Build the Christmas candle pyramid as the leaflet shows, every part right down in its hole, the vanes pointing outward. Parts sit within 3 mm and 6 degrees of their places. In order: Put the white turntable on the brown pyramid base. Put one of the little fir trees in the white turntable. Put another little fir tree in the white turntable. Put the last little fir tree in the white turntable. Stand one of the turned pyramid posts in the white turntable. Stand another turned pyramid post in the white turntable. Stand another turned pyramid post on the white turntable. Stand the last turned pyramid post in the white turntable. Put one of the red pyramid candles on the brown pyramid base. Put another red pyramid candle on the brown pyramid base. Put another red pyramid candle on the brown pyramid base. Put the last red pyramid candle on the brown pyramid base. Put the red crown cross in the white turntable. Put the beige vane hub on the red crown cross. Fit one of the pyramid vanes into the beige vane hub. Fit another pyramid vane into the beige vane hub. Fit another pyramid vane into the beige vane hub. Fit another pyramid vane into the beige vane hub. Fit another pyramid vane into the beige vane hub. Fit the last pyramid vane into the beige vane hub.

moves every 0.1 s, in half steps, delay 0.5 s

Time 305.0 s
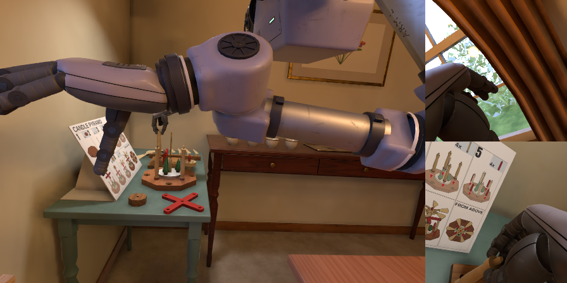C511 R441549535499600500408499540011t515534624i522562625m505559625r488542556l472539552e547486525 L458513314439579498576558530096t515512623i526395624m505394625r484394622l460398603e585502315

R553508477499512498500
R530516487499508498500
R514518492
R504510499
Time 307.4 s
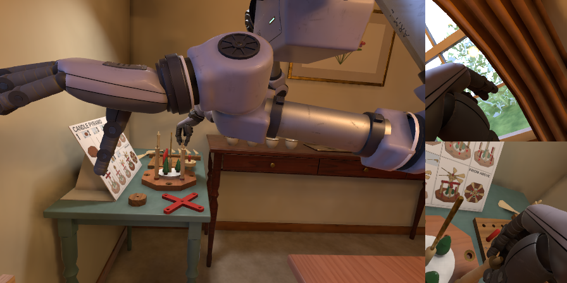C511 R470557519499600501419498559011t515534624i522562625m505559625r488543555l472541551e569488517 L457513315439579498575558530096t515512623i526395624m505394625r484394622l460398603e585502316

hold
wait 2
Rt501508498i500495499m500497499
Rt500501500i500499500m500499500
Rt500499500i500501500m500501500
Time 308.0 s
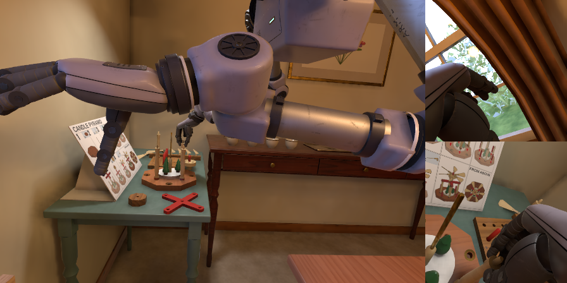C511 R470557519499600501419498559013t514533624i522562625m505559625r488543555l472541551e569488517 L457513315439579498575558530096t515512623i526395624m505394625r484394622l460398603e585502316

hold
Rt500500499i500501500m500501500
Rt500499500i500501500m500501500
Rt500496500i500504500m500505500
Rt500492500i501508500m500510500r500498504l500498503
Rr500497506l500499504
Ri500503500r500498508l500499504
Rt501498500l500499505
Rr500500504
R500492500l500499503
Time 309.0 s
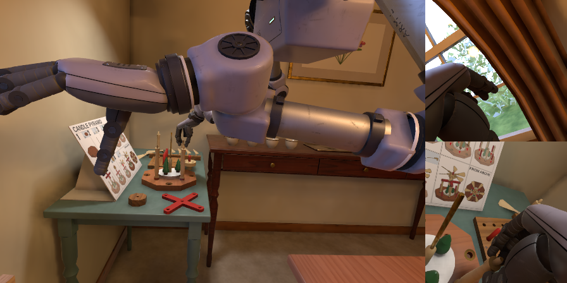C511 R470558519499600501419498559027t514527624i522569625m505568625r488541558l472539553e569488516 L457513315439579498575558530096t515512623i526395624m505394625r484394622l460398603e585502316

R500476500
R498462504
R488462514l500500501
R474466528500498500500
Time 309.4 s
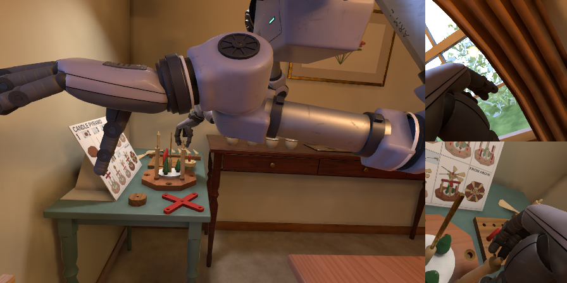C511 R470558519499600501419498559032t515524624i523571625m505570625r489540565l473538558e569488516 L457513315439579498575558530096t515512623i526395624m505394625r484394622l460398603e585502316

R454470549500496500500
R441474564499494498500
R431478577499492498500
R430482583500490500500
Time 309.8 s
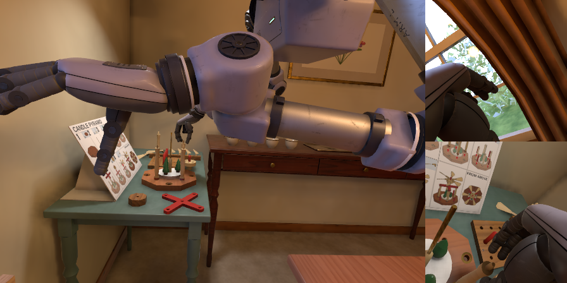C511 R469551520498600501419498559032t515524624i523571625m505570625r489540566l473538559e566480525 L458513315439579498576558530096t515512623i526395624m505394625r484394622l460398603e585502315

R434488585500490500500
R436496590500492500500
R437504592501492502500
R438512589501492502500
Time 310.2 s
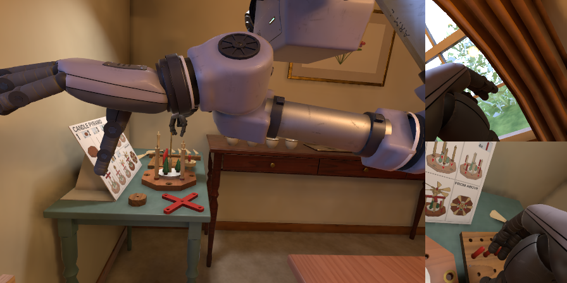C511 R456545535499600500416499555032t515524624i523571625m505570625r489540566l473538560e550462538 L457513315439579498575558530096t515512623i526395624m505394625r484394622l460398603e585502315

R436518590502490499500
R437524585502490499500
R444530574503492500500
R455536556503494500500
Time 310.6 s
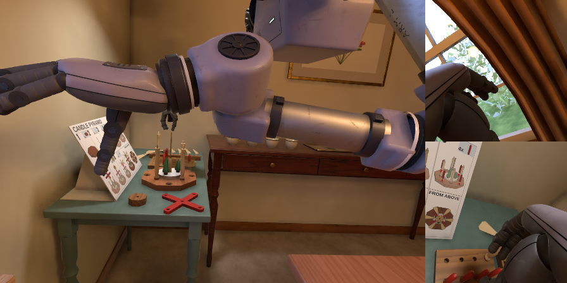C511 R444544551499600500414500550032t515524624i523571625m505570625r489540566l473538560e544470536 L457513315439579498575558530096t515512623i526395624m505394625r484394622l460398603e585502316

R472542532
R484544515
R494544502
R498536497
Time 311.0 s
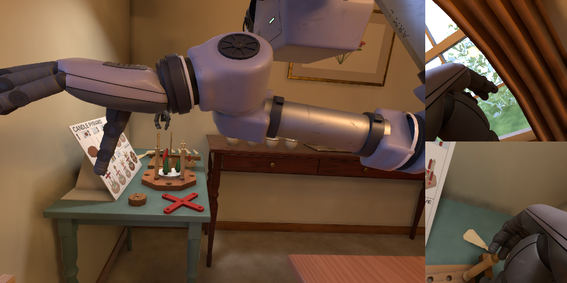C511 R432548570500600499411500545032t515524624i523571625m505570625r489540566l473538560e527485526 L457513315439579498575559530096t515512623i526395624m505394625r484394622l460398603e585502316

R500518497500500500500
hold
hold
R500502500
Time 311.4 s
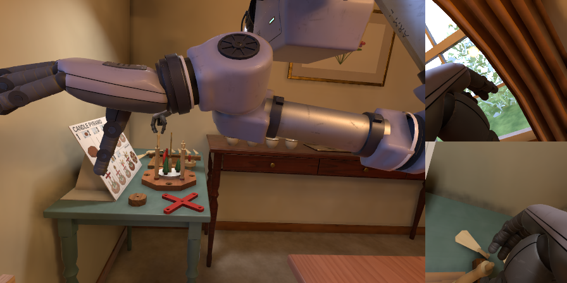C511 R428557574500600500410500543032t515524624i523571625m505570625r489540566l473538560e515489520 L457513315439579498575558530096t515512623i526395624m505394625r484394622l460398603e585502316

hold
hold
Rt500502500i500497500m500497500
Rt500504500i500495500m500495500
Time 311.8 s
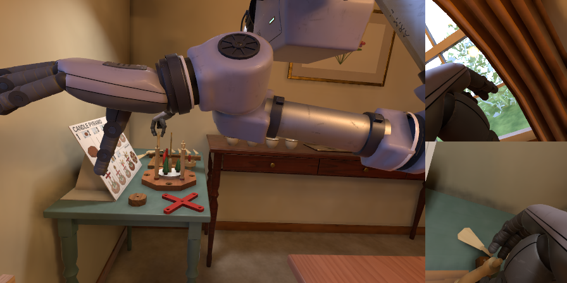C511 R428559574500600500410500543032t515524624i523571625m505570625r489540566l473538560e514490519 L457513315439579498575558530096t515512623i526395624m505394625r484394622l460398603e585502316

Ri500495500m500495500
Rt500503500i499495500m500495500
Rt500503500i499495500m500495500
Rt500503500i499495500m500495500
Rt500503500i499494500m500495500
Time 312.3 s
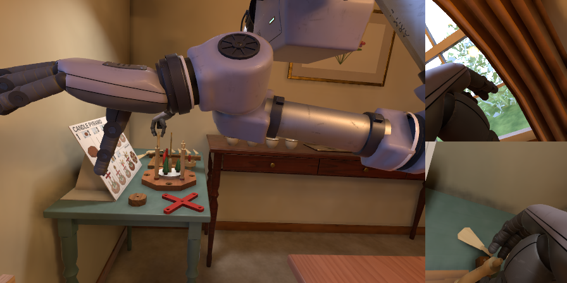C511 R428559574500600500410500543029t515525624i522569625m505569625r489540566l473538560e514490519 L457513315439579498575558530096t515512623i526395624m505394625r484394622l460398603e585502316

Rt500503500i499494500m500495500
Rt500499500i500499499m500495500
Ri500500499m500495500
Rt500506499i500495499m500499499
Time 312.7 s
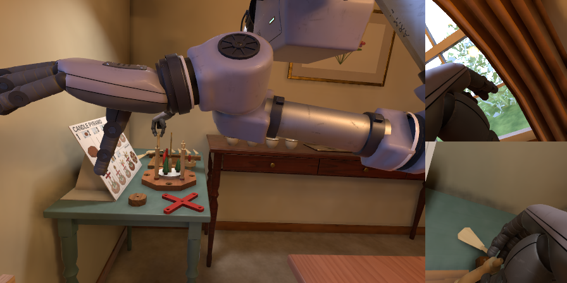C511 R428559574500600500410500543018t515529624i522562626m505562625r489540566l473538560e514490519 L457513315439579498575558530096t515512623i526395624m505394625r484394622l460398603e585502316

Rt501513497i499492499m500498498r500501498l500500498
Rr500500497
Rm500496498r500500497l500500497
R500494500t501511497i499492497m500495498r500500497
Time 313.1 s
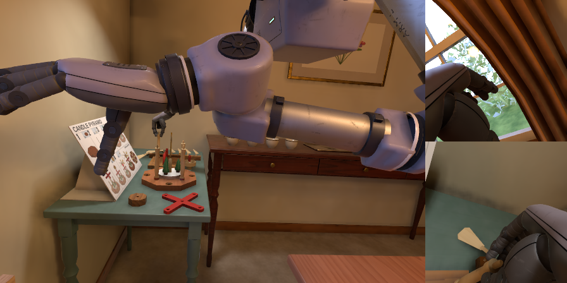C511 R428559574500600500410500543015t515528624i521559625m505557626r489540566l473538560e514490519 L457513315439579498575558530096t515512623i526395624m505394625r484394622l460398603e585502316

R500478500t501512497r500500497l500500498
R502466493m500496498r500500497l500500498
R505470474r500501497l500500498
R511478449500498500500t502514496i499492497m500496498r500501497l500500498
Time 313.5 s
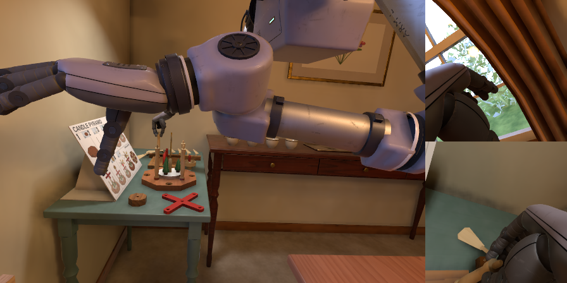C511 R428559574500600500410500543012t515530624i521558626m505557625r489540563l473538558e514490519 L457513315439579498575558530096t515512623i526395624m505394625r484394622l460398603e585502316

R515482422t502515496i499491497m500495498l500501498
R519480404500496500500t502516496r500501498l500501498
R521484394497494500500i499490497l500501498
R522488392497492500500r500501499
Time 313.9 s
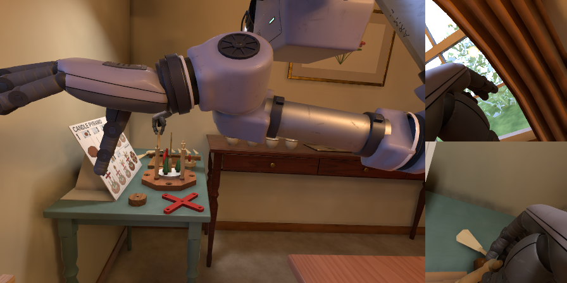C511 R428554573500600500410500543012t515530624i521557626m505556625r489540559l473538555e520489521 L457513315439579498575558530096t515512623i526395624m505394625r484394622l460398603e585502315

R525494389497492500500i499489496m500494497l500501499
R529500394497494500500
R530502393
R530502395500498500500
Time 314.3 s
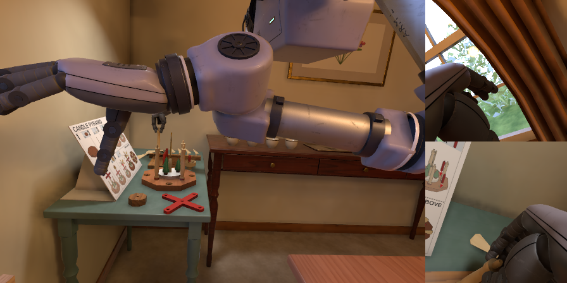C511 R431550556500600501409499542011t515531624i521558626m505556625r488542556l473539553e533489524 L458513315439579498576558530096t515512623i526395624m505394625r484394622l460398603e585502315

R527502411
R521506430
R512514457
R504518479
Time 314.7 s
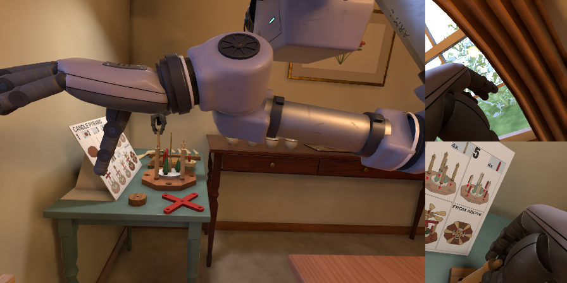C511 R437549533499600500407499537011t515531625i521557626m505556625r488542556l472540551e543493520 L457513315439579498575558530096t515512623i526395624m505394625r484394622l460398603e585502316

R501512492
hold
hold
hold
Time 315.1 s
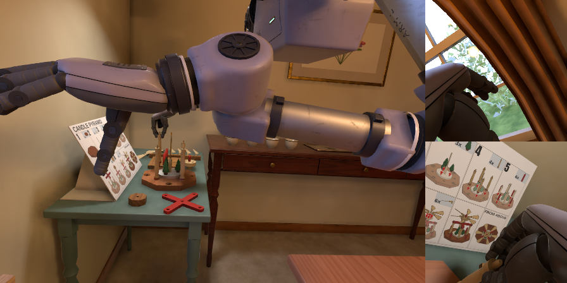C511 R442550516499600500407499537011t515530625i521557626m505556625r488542556l472540551e547501511 L458513314439579498575558530096t515512623i526395624m505394625r484394622l460398603e585502316

R498502501497500500500t503515495m500495498r500501500
R498506504493500501500
R497508505493500501500
R498510504
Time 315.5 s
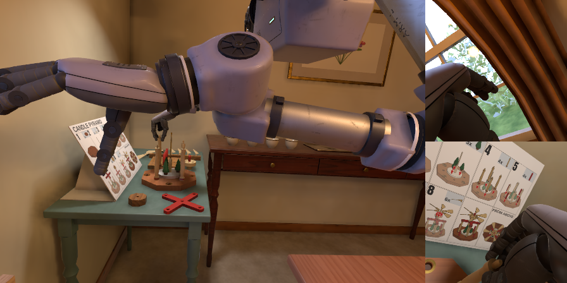C511 R442552514499600500407499537011t515530625i521557626m505556625r488542556l472540551e548503509 L457513315439579498575558530096t515512623i526395624m505394625r484394622l460398603e585502316

R497510500
R500512500
R500512500
R502512499
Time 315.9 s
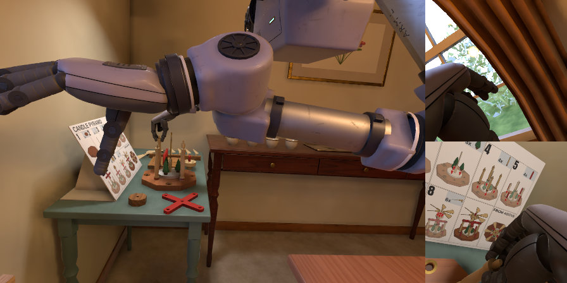C511 R442553515499600497407501537011t515530624i521558626m505556625r488543556l472540551e547502510 L457513315439579498575558530096t515512623i526395624m505394625r484394622l460398603e585502315

R502512499
R501512502
R500510500
hold
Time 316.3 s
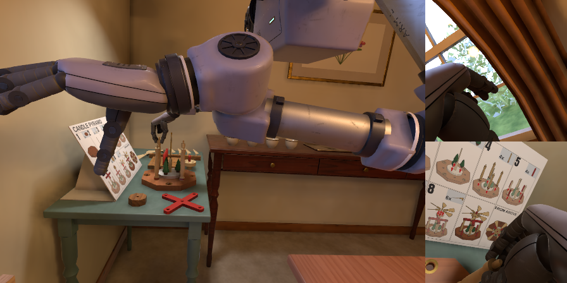C511 R442555515499600496407501537011t515530624i521557626m505556625r488543556l472540551e547503508 L458513315439579498575558530096t515512623i526395624m505394625r484394622l460398603e585502316

hold
Rt502513497i499490497m500497499
Rt501505499i500496499m500499500
Rt500499500i500501500m500501500
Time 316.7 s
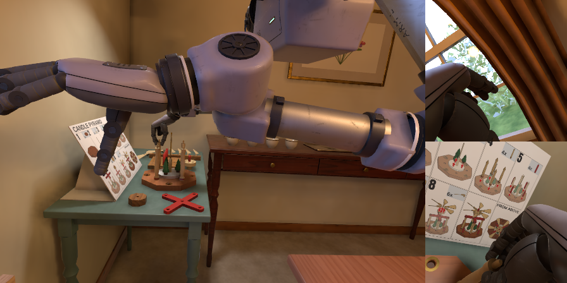C511 R442558515499600496407501537011t515530624i521557626m505556625r488543556l472540551e547504507 L457513315439579498575558530096t515512623i526395624m505394625r484394622l460398603e585502316

hold
Ri500501500m500501500
Rt500500499i500501500m500501500
Rt500498500i500502500m500503500
Rt500494500i501507499m500507500r500499502l500499502
Rt500492500i501511499m500511500r500498506l500499504
Rt500494500m500510500r500497507l501498505
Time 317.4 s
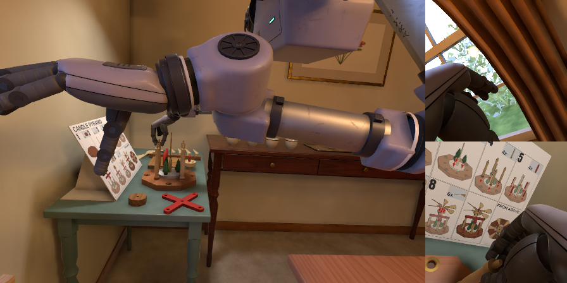C511 R442558515499600496407501537015t515528625i521559626m505557625r488543556l472540551e547504507 L457513315439579498575558530096t515512623i526395624m505394625r484394622l460398603e585502316

Rt500498500r500498506l500499505
Rt500501500i500501500m500502500r500499504l500499504
Rt500503500
R500484500r500500502
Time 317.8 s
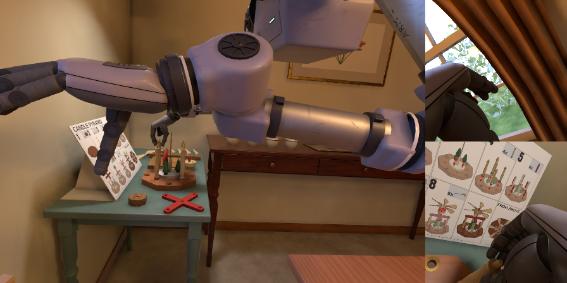C511 R442558515499600496407501537027t515523624i522566626m505565625r488542558l473539553e547504507 L457513315439579498575558530096t515512623i526395624m505394625r484394622l460398603e585502316

R500466503
R500472520
R500492538
R498516562501502502500
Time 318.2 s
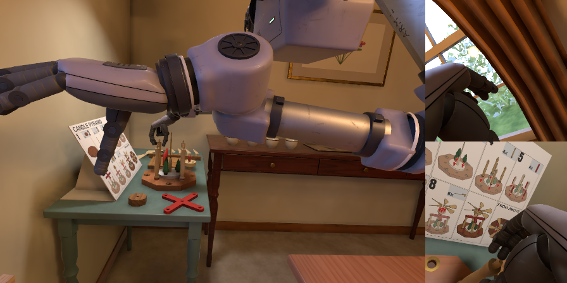C511 R442558515499600496407501537034t515522624i523571625m505570625r489540565l473537559e547504507 L457513315439579498575558530096t515512623i526395624m505394625r484394622l460398603e585502316

R495528585
R497536596501504502500
R496536605504504502500
R496538602504504502500
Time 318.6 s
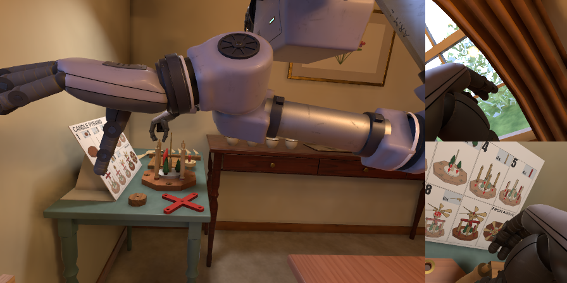C511 R442553519499600496407501537032t515523624i523571625m505570625r489540566l473537559e547499513 L457513315439579498576558530096t515512623i526395624m505394625r484394622l460398603e585502315

R497540604504504502500
R497540604504504502500
R497540604504504502500
R498538598504504502500
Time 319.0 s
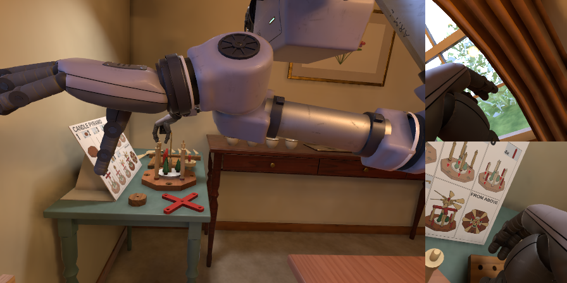C511 R441560538498600498408499539032t515523624i523570625m505570625r489540566l473537559e544494519 L458513315439579498576558530096t515512623i526395624m505394625r484394622l460398603e585502315

R498534585504504502500
R498536565
R496534541503502500500
R498536517
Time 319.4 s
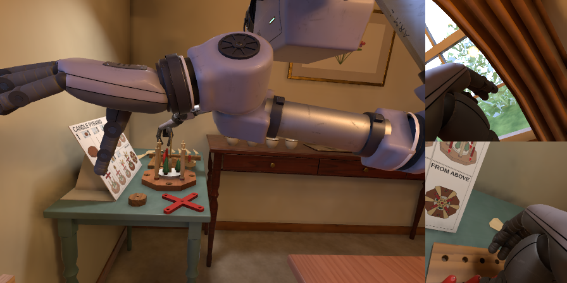C511 R440569560497600499409498541032t515523624i523570625m505570625r489540566l473537559e534494519 L458513315439579498575558530096t515512623i526395624m505394625r484394622l460398603e585502316

R499536506
R499524498
R499510498
hold
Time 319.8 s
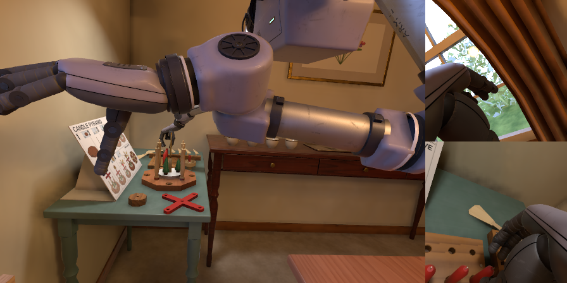C511 R440576574496600501410496543032t515523624i523570625m505570625r489540566l473537559e521494517 L457513315439579498575558530096t515512623i526395624m505394625r484394622l460398603e585502316

hold
Ri500499500m500499500
Rt500504500i500495500m500495500
Rm500495500
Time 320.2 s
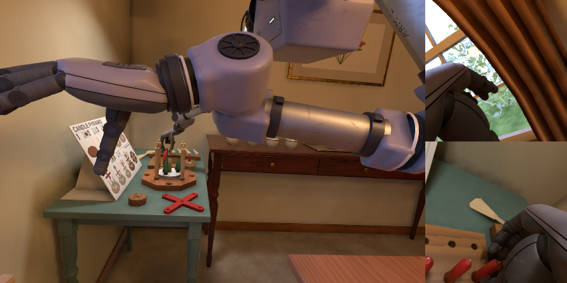C511 R440581575496600501410496543032t515523624i523570625m505570625r489540566l473537559e514495514 L457513315439579498575558530096t515512623i526395624m505394625r484394622l460398603e585502316

Rt500504500i500495500m500495500
Rt500504500i500495500m500495500
Rt500504500i500495500m500495500
Rt500504500i499495500m500495500
Rt500504500i499495500m500495500
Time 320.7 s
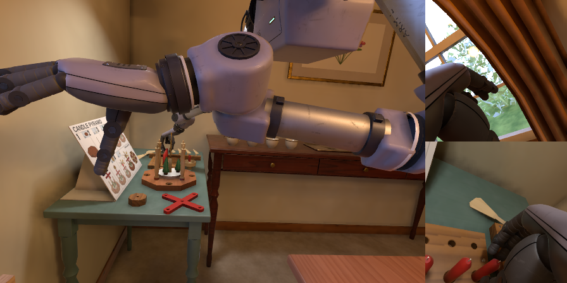C511 R440581575496600502410496543025t515526624i522567625m505566625r489540566l473537559e514495514 L457513315439579498575558530096t515512623i526395624m505394625r484394622l460398603e585502316

Rt500504500i499494500m500495500
Rt500504500i499494500m500495500
Rt500499500i500499500m500494500
Rt500503499i500497499m500499499
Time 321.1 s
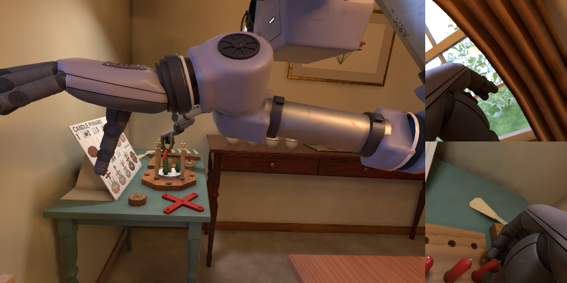C511 R440581575496600502410496543015t515531624i522561625m505560625r489540566l473537559e514495514 L457513315439579498575558530096t515512623i526395624m505394625r484394622l460398603e585502316

Rt501510497i500495498m500498498r500500498l500500499
Rt501513496i500494498m500497497r500500497l500500497
R500498500r500500497
R500484500r500500497l500500498
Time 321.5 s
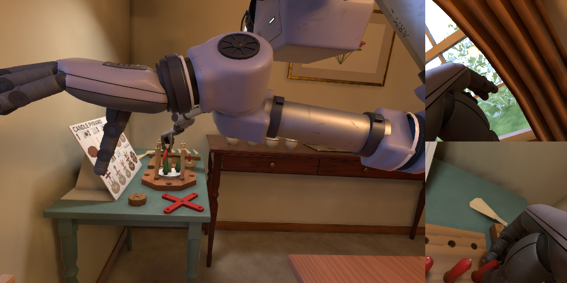C511 R440581575496600502410496543009t515532625i521556626m505555626r489540566l473537559e514495514 L457513315439579498575558530096t515512623i526395624m505394625r484394622l460398603e585502316

R501464502t501510497r500500497l500500498
R502440496m500495498r500500497l500500498
R503422485500498500500t501512497i499493497r500500497l500500498
R506414462t502513496i499492497m500494498r500501497l500501498
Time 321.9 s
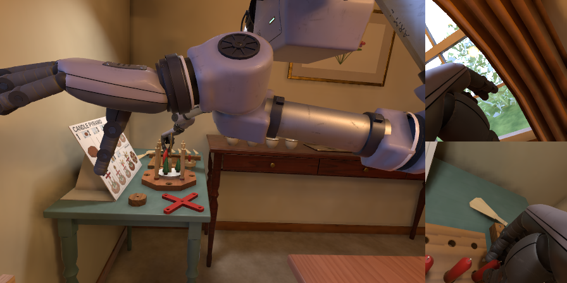C511 R440581575496600501410496543007t515534624i521556626m505555625r489540563l473537557e514495514 L457513315439579498575558530096t515512623i526395624m505394625r484394622l460398603e585502316

R508414443t502515495i499491497m500494497l500501498
R511422423497496500500r500501498l500501498
R511432413r500501498
R510442406r500501499l500501499
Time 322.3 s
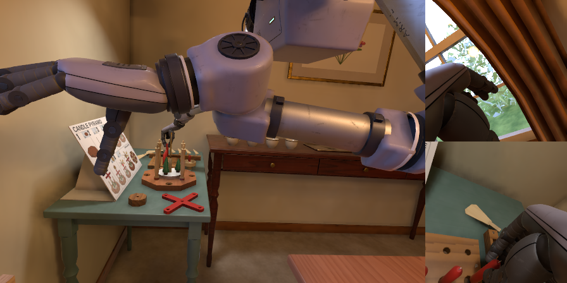C511 R440569574497600502410496543006t515534624i521556626m505555625r489540560l473537554e527492520 L457513315439579498576558530096t515512623i526395624m505394625r484394622l460398603e585502315

R511446397498498501500
R511450397498496501500
R510452399497496500500
R508456400
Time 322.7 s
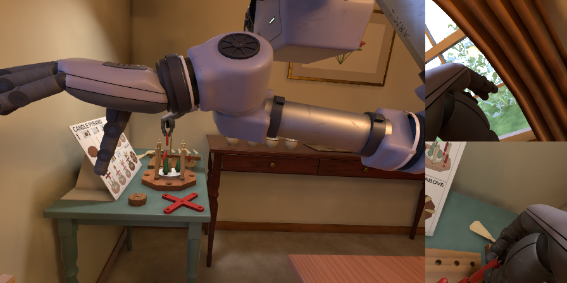C511 R442553559497600502409496541006t515535624i521556626m505555625r488541557l473539552e542480530 L458513315439579499576558530096t515512623i526395624m505394625r484394622l460398603e585502315

R508460397499498498500
R512468392499496498500
R515476392
R519492391
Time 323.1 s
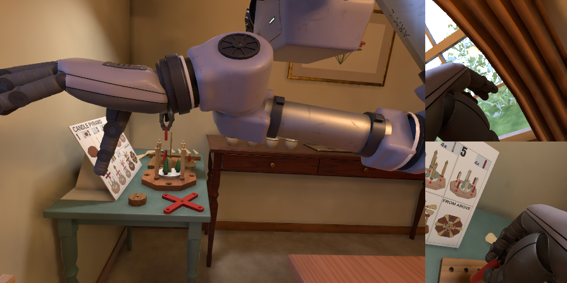C511 R444542538496600502408495540006t515535624i521556626m505555625r488542556l472539551e546467537 L458513315439579498576558530096t515512623i526395624m505394625r484394622l460398603e585502315

R526510393500498500500
R532530399500496500500
R537544405
R536560416
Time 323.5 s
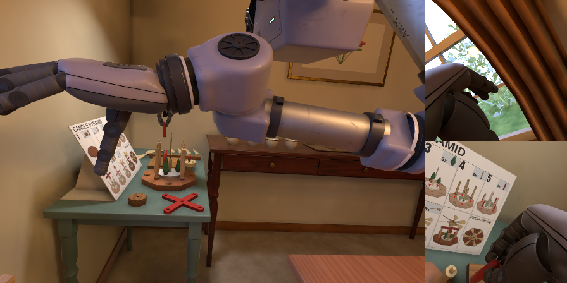C511 R447534516496600502408496538006t515535624i521556626m505555625r488542556l472539551e550479530 L457513315439579498575558530096t515512623i526395624m505394625r484394622l460398603e585502316

R536574423
R534586436
R527592451
R520598467
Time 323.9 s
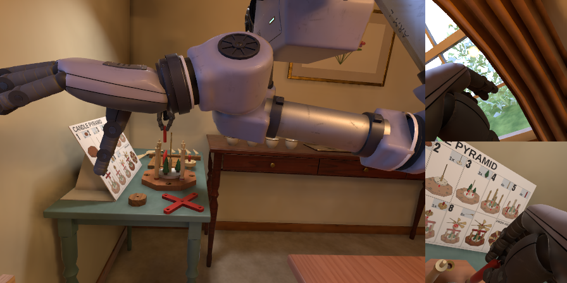C511 R453539495496600502407496537006t515535624i521556626m505555625r488542556l472539551e558509495 L458513315439579498575559530096t515512623i526395624m505394625r484394622l460398603e585503316

R514592479
R507574489
R503554495
R500530500
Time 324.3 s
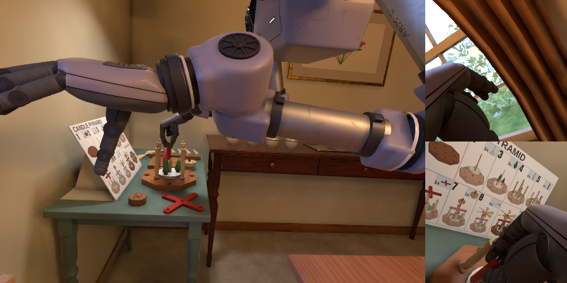C511 R460556481496600502407496536006t515535624i521556626m505555625r488542556l472539551e565515465 L458513314439579498575559530096t515512623i526395624m505394625r484394622l460398603e585502316

hold
hold
hold
hold
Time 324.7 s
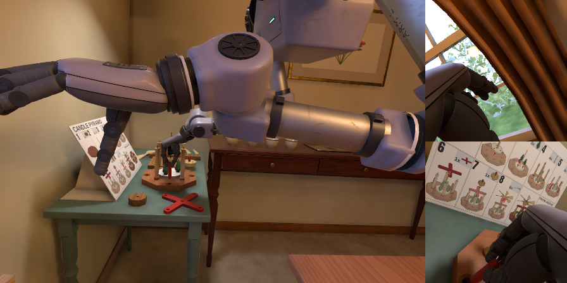C511 R462572478496600501407496536006t515535624i521556626m505555625r488542556l472539551e566515460 L458513314439579498575558530096t515512623i526395624m505394625r484394622l460398603e585502316

R501502502497500502500
R501506502494500505500
R501510502
R502510499
R499510498500500503500
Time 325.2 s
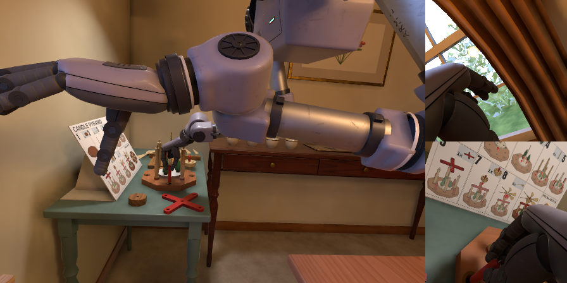C511 R462574478496600501407496536006t515535624i521556626m505555625r488542556l472539551e566515460 L457513315439579498575558530096t515512623i526395624m505394625r484394622l460398603e585502316

R500512500
R501512502500500500500
R500512500
R500510500
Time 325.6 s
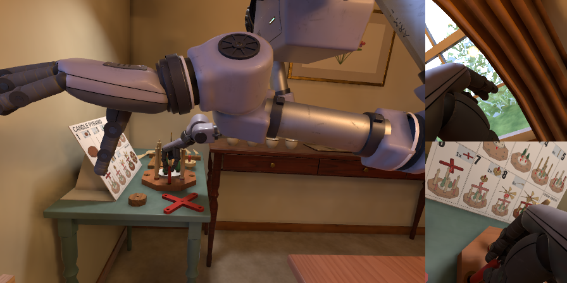C511 R462576478494600499407495537006t515535624i521556626m505555625r488542556l472539551e567515462 L457513315439579498576558530096t515512623i526395624m505394625r484394622l460398603e585502316

R500512500
hold
hold
hold
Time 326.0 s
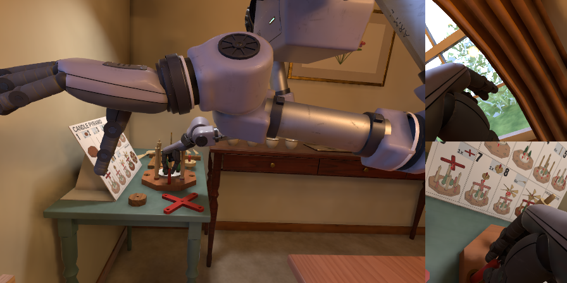C511 R462578478493600499407494537006t515535624i521556626m505555625r488542556l472539551e567515462 L457513315439579498575558530096t515512623i526395624m505394625r484394622l460398603e585502316

Rt502512497i499492497m500495498r500501499l500501500
Rt501505499i500496499m500498499r500501500
Rt500500499i500501500m500501500r500499500l500499500
Rt500500499r500499501l500499500
